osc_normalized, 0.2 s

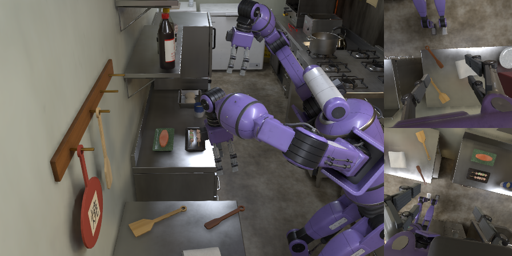R 465 -251 581, 19 1 -98, 0 -100 -1, 128. L 531 145 383, -16 1 -99, -17 99 3, 91. Camera 643 1163 1132, 0 -86 -51, -100 0 -1

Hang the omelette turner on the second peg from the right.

[0.001, -0.023, 0.001, 0.002, -0.015, 0.001, -1.00, 0.171, -0.098, -0.262, 0.003, -0.034, 0.087, -0.28]
